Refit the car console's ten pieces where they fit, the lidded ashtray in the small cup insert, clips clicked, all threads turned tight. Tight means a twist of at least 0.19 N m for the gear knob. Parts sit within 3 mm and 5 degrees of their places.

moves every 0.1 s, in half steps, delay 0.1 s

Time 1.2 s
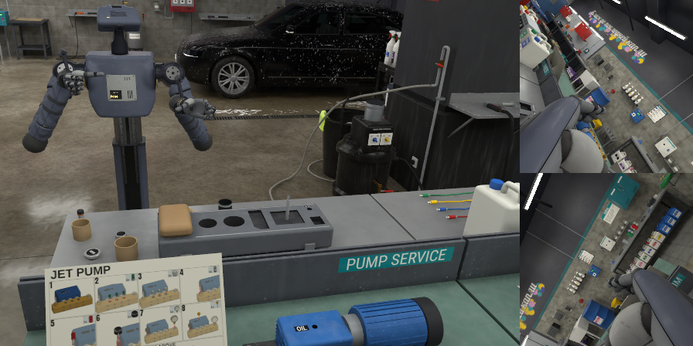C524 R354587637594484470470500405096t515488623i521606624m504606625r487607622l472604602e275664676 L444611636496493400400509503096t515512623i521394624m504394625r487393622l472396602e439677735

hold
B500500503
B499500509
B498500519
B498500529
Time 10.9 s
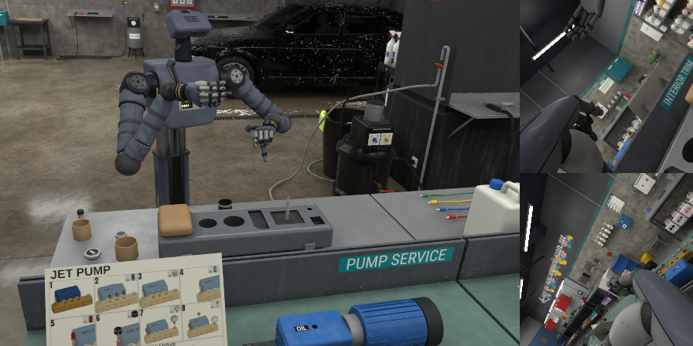C524 R470587623598484507507500400096t515488623i521606624m504606625r487607622l472604602e383664630 L506655642505569428538565566072t515512623i515394624m506456575r490460566l479461560e531661766

L551590544550482467500e514480510
L554574547545480470500e512482509
L554558549538480472500e511484507
L550544548533482475500e511486507
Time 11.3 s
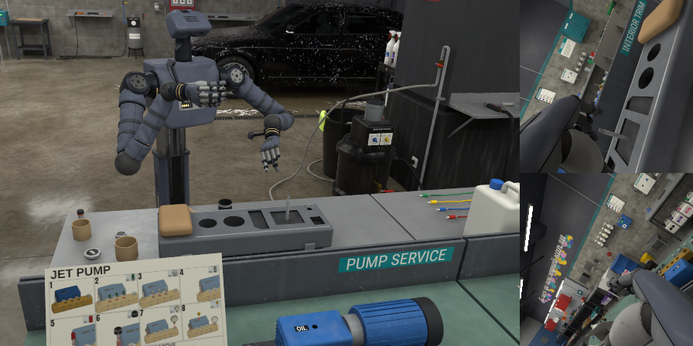C524 R470587623598484507507500400096t515488623i521606624m504606625r487607622l472604602e382664630 L519675653532585459538528588072t515512623i515394624m506456575r490460566l479461560e534657768

L545532544528482478500e509488506
L538522536521484483500e505490503
L531518531516488485500e503492503
L523512522513490491500e504494501
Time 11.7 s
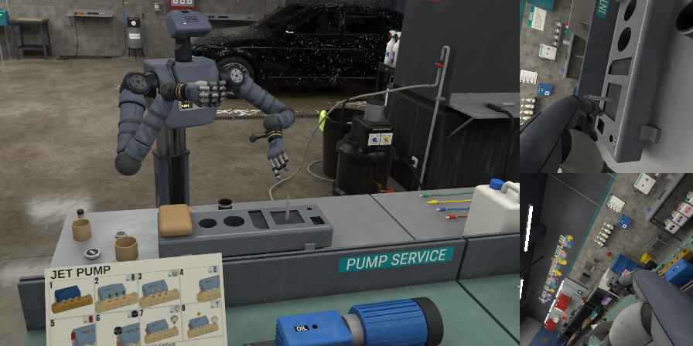C524 R470587623598484507507500400096t515488623i521606624m504606625r487607622l472604602e383664630 L529681662549585480529506595072t515512623i515394624m506456575r490460566l479461560e536654770

L513506514508494494500
L505502505
hold
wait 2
Ri499500500m500490500r500497501
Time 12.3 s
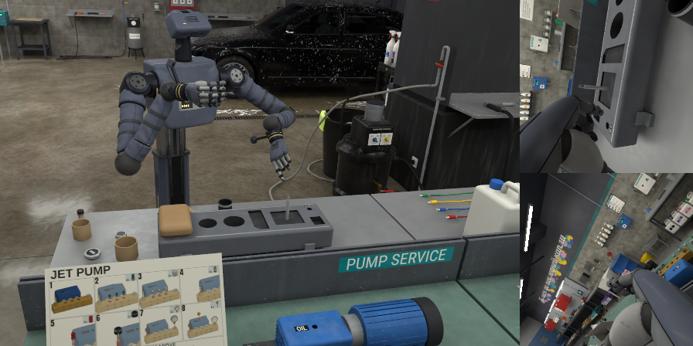C524 R470587623598484507507500400096t515488623i521606624m504606625r487607622l472604602e383664630 L532683665553583486526500597072t515512623i515394624m506456575r490460566l479461560e536653770

Ri497500500m500466493r500476499l501488505
Ri495500500m501446471r501442481l504457504
Ri495500500m502453457r502441455l507438480
Rm501475463r502465451l505452456
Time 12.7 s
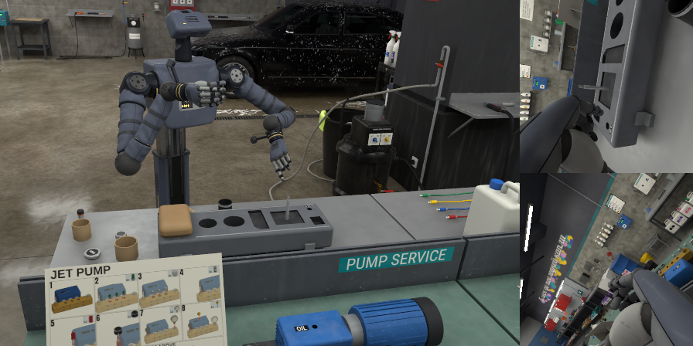C524 R470587623598484507507500400079t515488623i517605624m505558606r488560612l474572609e383664630 L532683665553583486526500597072t515512623i515394624m506456575r490460566l479461560e536653770

Rr501491469l502480458
Rm501498493r501499490l501499479
Rm501500495r501500498l501501495
Rm500500496r500500498l501500498
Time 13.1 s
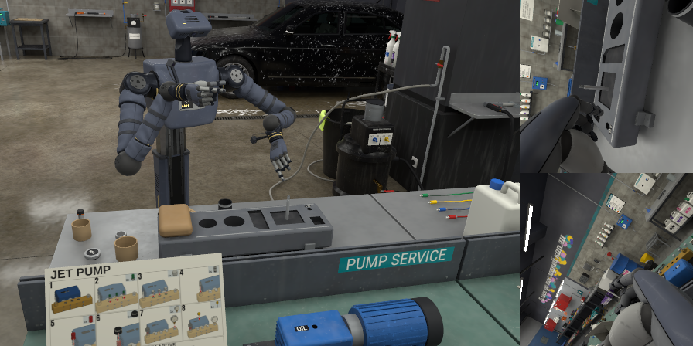C524 R470587623598484507507500400072t515488623i515605624m506543577r490539570l479538563e383664630 L532683665553583486526500597072t515512623i515394624m506456575r490460566l479461560e536653770

Rr500500498
Rr500500498l500500498
Rr500500498
hold
Rl500501499
Rr500501499
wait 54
R490508467499500506500t500502501i500494502
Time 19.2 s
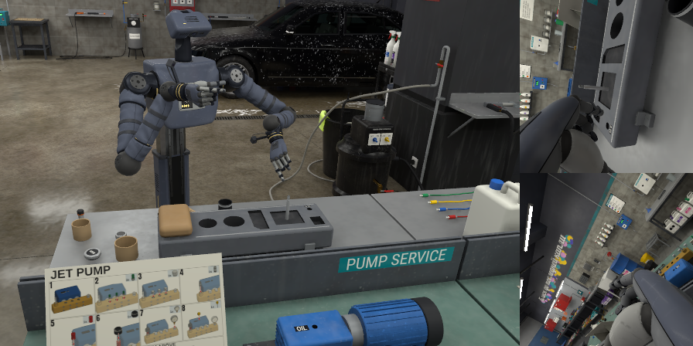C524 R470587623598484507507500400072t515488623i515605624m506543574r490540566l479539560e383664630 L532683665553583486526500597072t515512623i515394624m506456575r490460566l479461560e536653770

R477520434499500512500t500505502i500492502
R449534423498502522500i500493501
R427546428498504531500t500505501e369464488
R414552439497502534500t500506501i500495501e354454500
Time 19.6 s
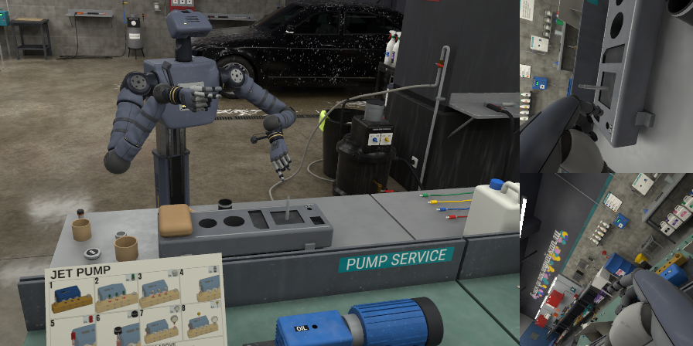C524 R465592612600494507507500400064t515492624i515597626m506543574r490540566l479539560e370661628 L532683665553583486526500597072t515512623i515394624m506456575r490460566l479461560e536653770

R411556453497502536500t500521502i501480502m500500497r500500497l500500498e356448515
R409558460498504541500t500502501i500497501m501500500r500500499l501500500
R410558465497504543500t500512501i500489500m500500498r500500498l500500499
R409560467499504545500t500491498i500512498m500500502r500500501l500500501
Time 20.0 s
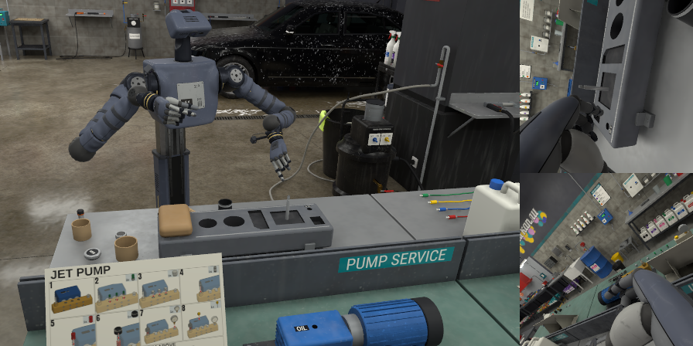C524 R445605601598521504504500400044t515505627i516585627m506543573r490540565l479539558e338650631 L532683665553583486526500597072t515512623i515394624m506456575r490460566l479461560e536653770

R410562471498504547500i500511498
R411562476498502549500e438464540
R413564478497502551500r500500501e460486535
R412566480499504551500
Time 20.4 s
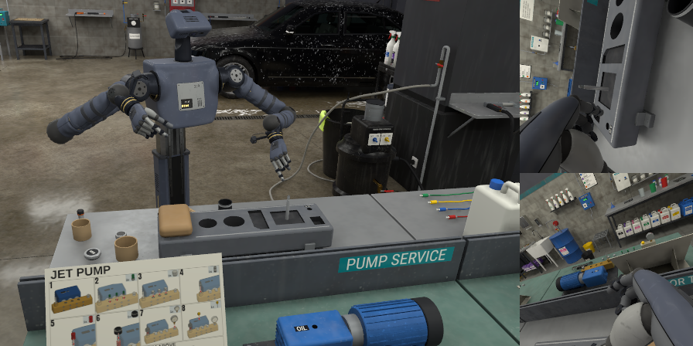C524 R425620594585553502502500400057t515498625i515596625m506543575r490540566l478539559e319638640 L532682665553583486526500597072t515512623i515394624m506456575r490460566l479461560e536653770

R412568482499506551500
R411570484499506551500
R413570486501504554500
R414574491501504554500
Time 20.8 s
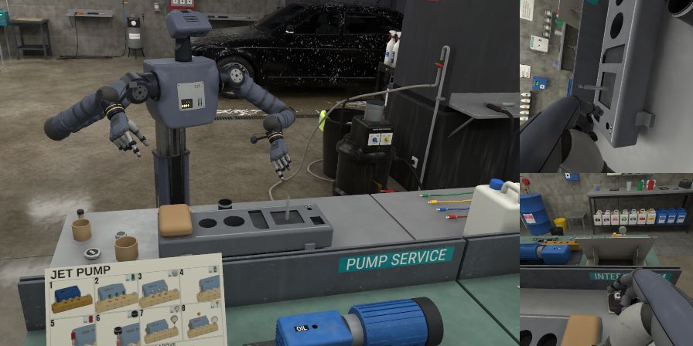C524 R404635590559581499499500400059t515497625i515597625m506543575r490540566l478539559e314638647 L532683665553583486526500597072t515512623i515394624m506456575r490460566l479461560e536653770

R415576493501506554500
R417578495501506552500
R417578495501504552500
R418582500502504550500
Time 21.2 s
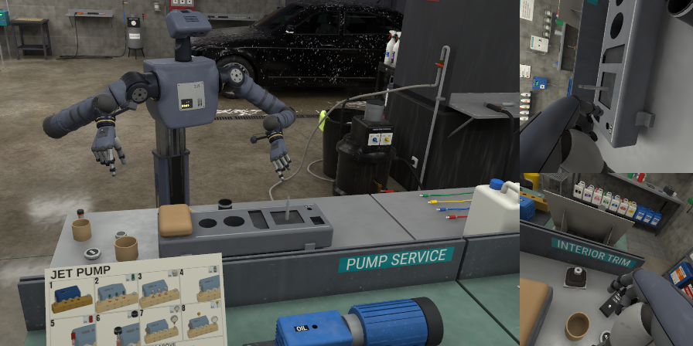C524 R382654589518598499496500400059t515497625i515597625m506543575r490540566l478539559e310638653 L532683665553583486526500597072t515512623i515394624m506456575r490460566l479461560e536653770

R420584505502504548500e483492527
R423586510501504546500e483488527
R427588512501504546500
R432592518502504542500
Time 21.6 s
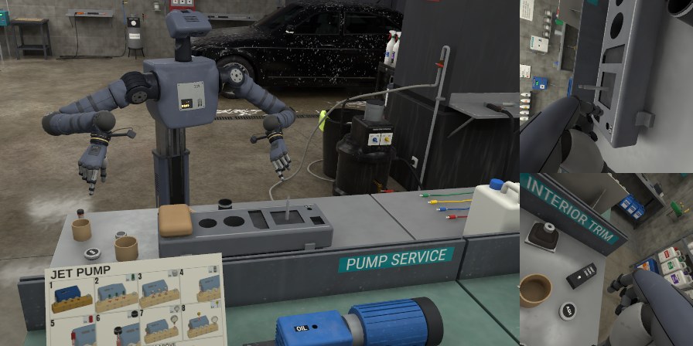C524 R365670590487599501493500400059t515497625i515597625m506543575r490540566l478539559e307637658 L532683665553583486526500597072t515512623i515394624m506456575r490460566l479461560e536653770

R436594523502502540500
R442596533503502536500e492488506
R451594539502502533500
R467582539501502527500
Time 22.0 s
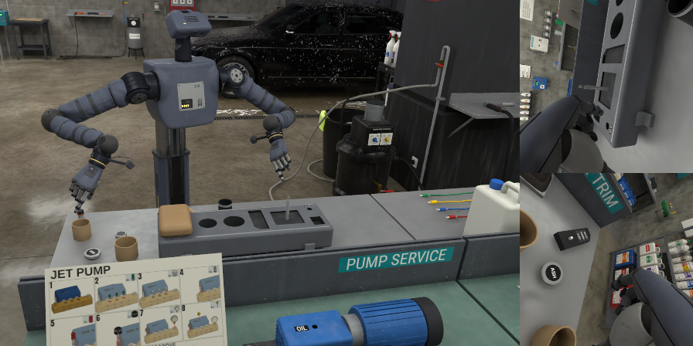C524 R350691595458591504491500400059t515497625i515597625m506543575r490540566l478539559e305636662 L532683665553583486526500597072t515512623i515394624m506456575r490460566l479461560e536653770

R483562535501502519500
R493534521
R498512508
hold
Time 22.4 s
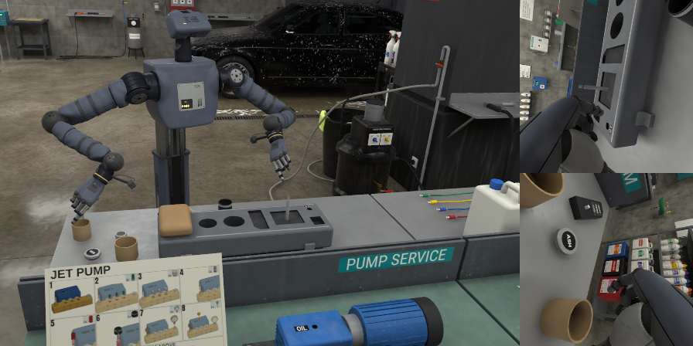C524 R345704602445583505490499401059t515497625i515597625m506543575r490540566l478539559e306638661 L532683665553583486526500597072t515512623i515394624m506456575r490460566l479461560e536653770

hold
R497516505502500500500t500503500i500495500
R492534508502502500500t500504500i500494500
R492540506t500504500i500495500
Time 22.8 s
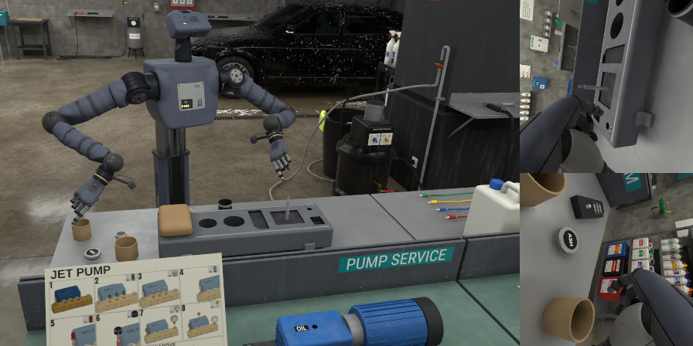C524 R344706603445583506490500401057t515497625i515596625m506543575r490540566l478539559e306638661 L532683665553583486526500597072t515512623i515394624m506456575r490460566l479461560e536653770

R497538505t500504500i500495500
R500530502t500504500i500494500e506512501
R500520500t500504500i500494500
Rt500504500i500495500
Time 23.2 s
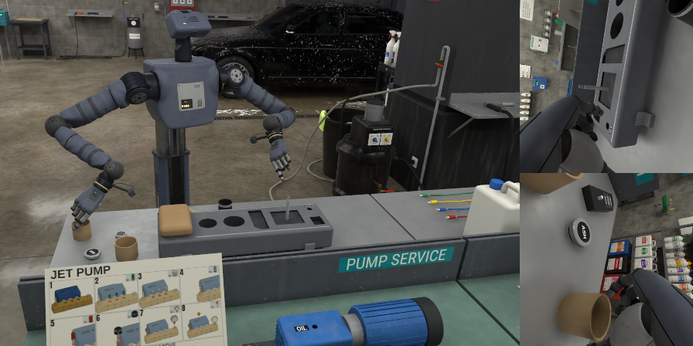C524 R343714604445583506489500401047t515503625i515587625m506543575r490540566l478539559e307643663 L532682665553583486526500597072t515512623i515394624m506456575r490460566l479461560e536653770

Rt500504500i500495500
Rt500503500i500495500
Rt500499500i500499500
Rt500509500i501491500m500500498r500500499l500500499
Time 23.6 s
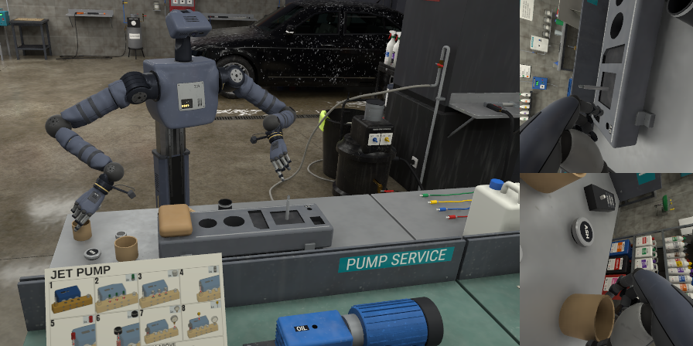C524 R343715604445583506489500401042t516506625i515582625m506543575r490540566l478539559e307643663 L532683665553583486526500597072t515512623i515394624m506456575r490460566l479461560e536653770

Rt500520499i501481498m500500497r500500497l501500497
Rt501527497i502475496m500500497
Ri502475495m500500497r500500497l501501497
R503496497t501528496i502474494m500500497r500500497
R513478474500496500500m500500497r500500497l500500498
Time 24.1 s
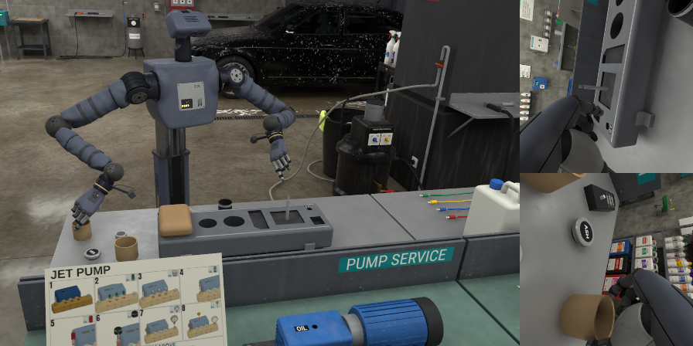C524 R343715604445583506489500401039t515508625i515581625m506543571r490540563l479540556e307643663 L532683665553583486526500597072t515512623i515394624m506456575r490460566l479461560e536653770

R529458450500490500500m500500497r500500497l500500498
R555440444500484500500
R578432452500478500500t501527496i504473495m500500497r500501497l500501498
R591428459500472500500
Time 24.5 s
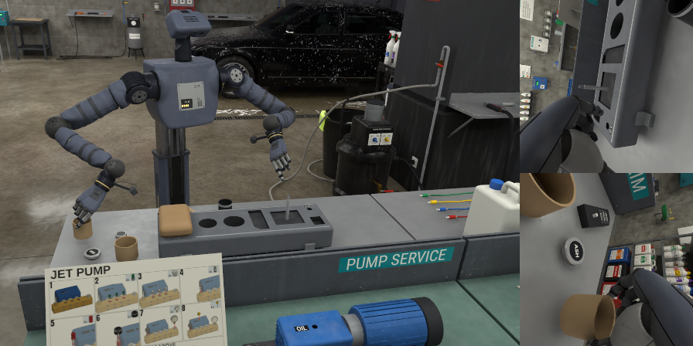C524 R350707595445583503496501400039t515509625i514581625m506544567r490540560l479540554e310642657 L532682665553583486526500597072t515512623i515394624m506456575r490460566l479461560e536653770

R595430468500470500500m500500497l500501498
R599434476500468500500m500501498r499501499
R602438478500466500500
R606440481500464500500
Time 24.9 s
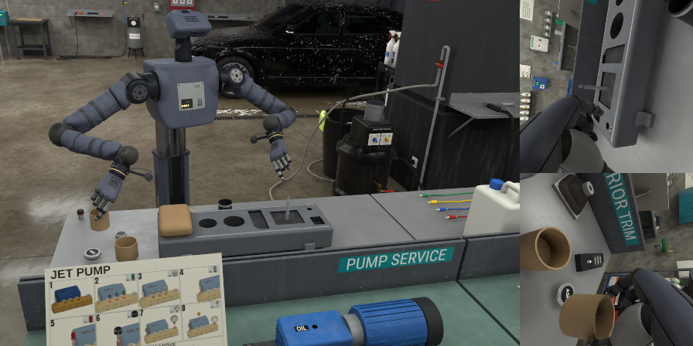C524 R370692587445583491518501402039t515509625i515581625m506544564r490541557l478541552e318646647 L532682665553583486526500597072t515512623i515394624m506456575r490460566l479461560e536653770

R607442486500464498500m500501499r500501499
R608446490499464498500
R609448493498462500500
R611452495500462500500
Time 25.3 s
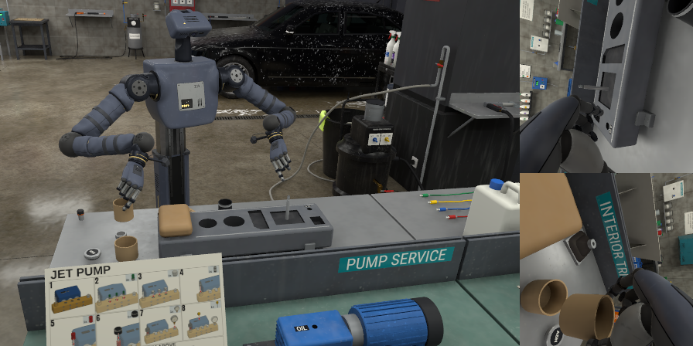C524 R394679583450583476544501410040t515509625i515581625m506545563r490542556l478541551e331652638 L532683665553583486526500597072t515512623i515394624m506456575r490460566l479461560e536653770

R612456497500462498500
R614462500500462498500
R614468504500462498500
R615476509500464498500
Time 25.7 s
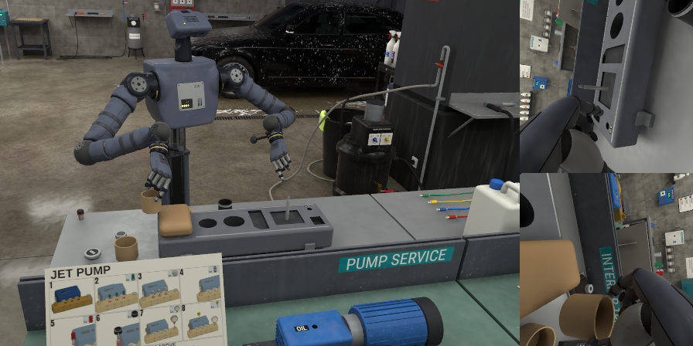C524 R419669582459583463568501427040t515509625i515581625m506545563r490542556l478541551e348656630 L532683665553583486526500597072t515512623i515394624m506456575r490460566l479461560e536653770

R616488515500466498500e578502478
R614506523498468500500
R610526530498468500500
R591554540500470498500
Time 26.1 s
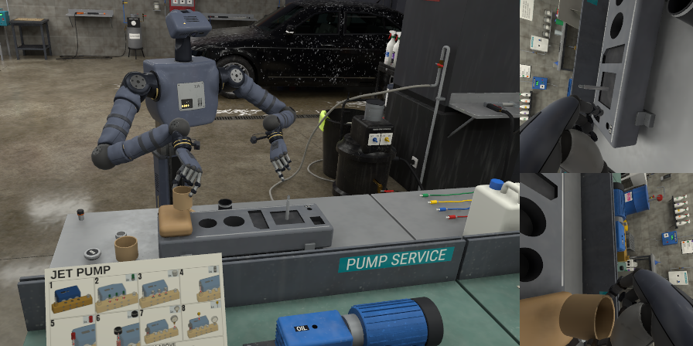C524 R448668585471583452586501449040t515509625i515581625m506545563r490542556l478541551e369658625 L532683665553583486526500597072t515512623i515394624m506456575r490460566l479461560e536653770

R567576544500474498500
R537580540500480498500
R514568533500486498500
R501540519500492498500
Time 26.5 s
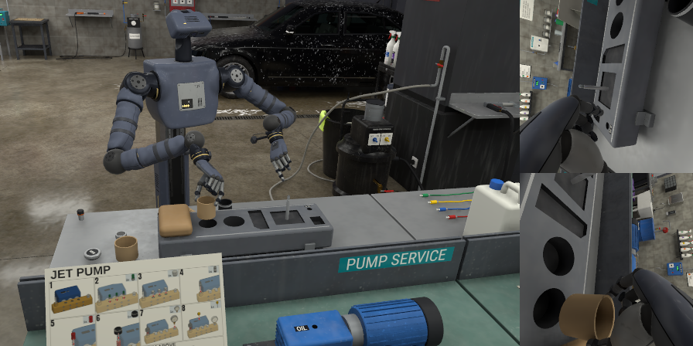C524 R461681592480583448593501464040t515509625i515581625m506545563r490542556l478541551e372663629 L532683665553583486526500597072t515512623i515394624m506456575r490460566l479461560e536653770

R499514506
hold
hold
R498504501
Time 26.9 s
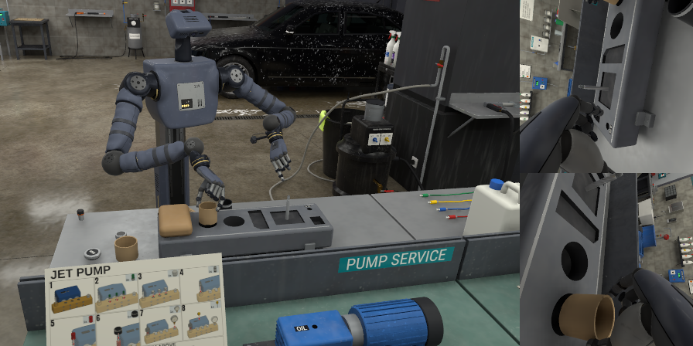C524 R462686595482583448595500468040t515509625i515581625m506545563r490542556l478541551e370665631 L532683665553583486526500597072t515512623i515394624m506456575r490460566l479461560e536653770

R497510503
R498512501
R500512500
R500514500
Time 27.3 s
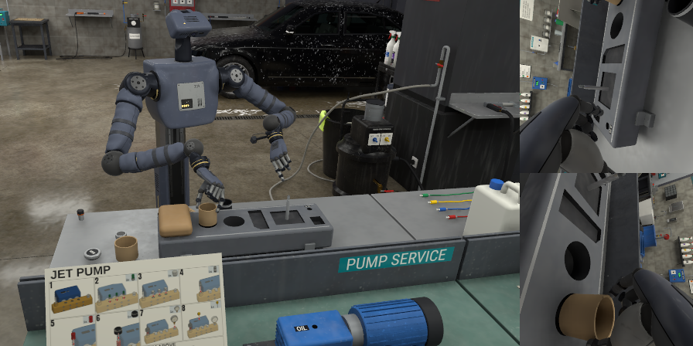C524 R461688595482584448595500468040t515509625i515581625m506545563r490542556l478541551e370666632 L532683665553583486526500597072t515512623i515394624m506456575r490460566l479461560e536653770

R500518502502500500500
R500526502
R500532500
R500536500
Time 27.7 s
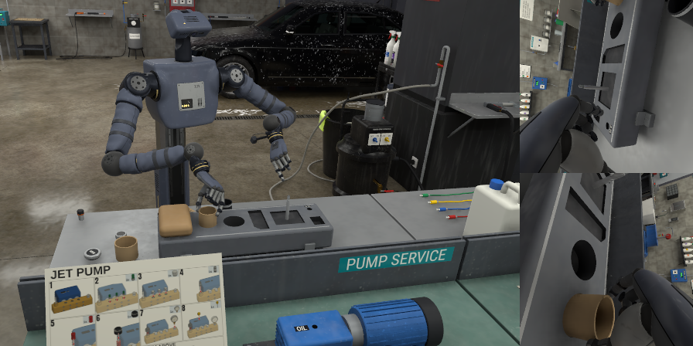C524 R462692595482584449595501467040t515509625i515581625m506545563r490542556l478541551e369667633 L532683665553583486526500597072t515512623i515394624m506456575r490460566l479461560e536653770

R500536500
R500526502
R500516502
R500506500
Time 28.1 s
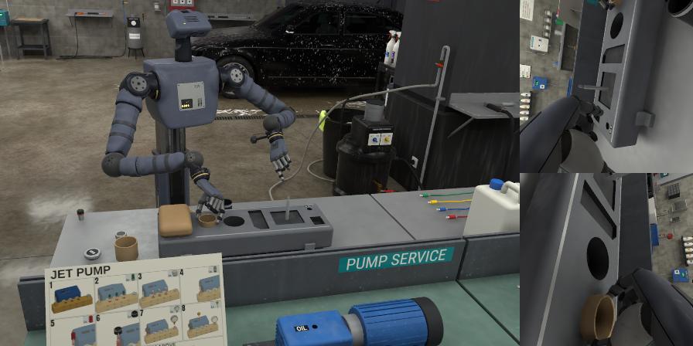C524 R461699595482584449595501467040t515509625i515581625m506545563r490542556l478541551e368669635 L532683665553583486526500597072t515512623i515394624m506456575r490460566l479461560e536653770

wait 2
R500502500t500514499i501486498
R500504500t500501500i500500501
R500500500t500499500i500501500
R498492500t500498500i500502500
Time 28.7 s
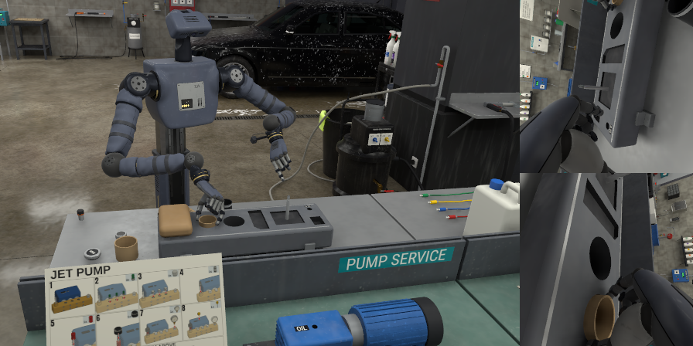C524 R462700595482584448595500467041t515508624i514582625m506545563r490542556l478541551e368669635 L532683665553583486526500597072t515512623i515394624m506456575r490460566l479461560e536653770

R499460498t500497500i500503500
R493426494t500493500i500509500m500499503r500499502l500499501
R469412482498502500500t500495500m500499506r500497503l500499504e482464466
R442416467t500499500m500500506r500499506l500499503e457456466
